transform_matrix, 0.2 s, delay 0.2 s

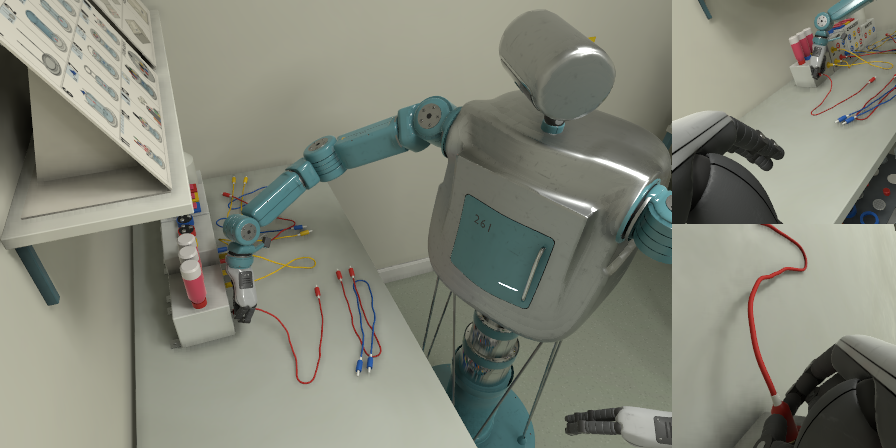R 520 -423 46, 30 -30 -91, 29 93 -21, 0, tips 23 38 105, 18 58 108, 7 45 63. L 290 328 251, -18 -34 -92, -64 75 -15, 96, tips 15 12 123, 21 -106 124, 4 -106 125. Base. Camera 854 321 978, -51 -57 -64, -74 67 0
right matrix: -0.909 0.293 0.296 0.520 0.203 0.932 -0.299 -0.423 -0.363 -0.212 -0.907 0.046; gripper: 0.000; thumb: 0.023 0.038 0.105; index: 0.018 0.058 0.108; middle: 0.007 0.045 0.063
left matrix: -0.749 -0.638 -0.178 0.290 -0.563 0.755 -0.337 0.328 0.349 -0.152 -0.925 0.251; gripper: 0.096; thumb: 0.015 0.012 0.123; index: 0.021 -0.106 0.124; middle: 0.004 -0.106 0.125
base: 0.000 0.000 0.000

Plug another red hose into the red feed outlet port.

right matrix: -0.899 0.308 0.311 0.520 0.213 0.929 -0.303 -0.425 -0.382 -0.206 -0.901 0.047; gripper: 0.001; thumb: 0.022 0.063 0.086; index: 0.025 0.031 0.086
left matrix: -0.748 -0.639 -0.180 0.292 -0.564 0.755 -0.336 0.327 0.350 -0.150 -0.925 0.250
